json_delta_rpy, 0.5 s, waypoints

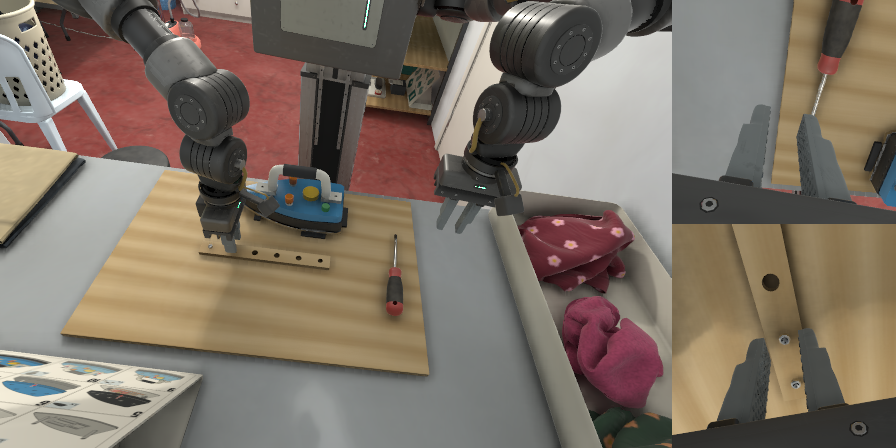R 548 -87 833, 0 1 -100, 99 11 0, 23. L 508 301 964, 0 0 -100, 0 -100 0, 22. Camera 917 126 1367, -66 -3 -75, -17 98 11

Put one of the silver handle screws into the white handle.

{"right": {"position": {"x": -0.1, "y": 0.1, "z": -20.3}, "rotation": {"roll": 0.0, "pitch": 0.1, "yaw": 0.0}}, "left": {"position": {"x": 0.2, "y": 0.0, "z": -0.2}, "rotation": {"roll": 0.1, "pitch": 0.0, "yaw": 0.0}}}
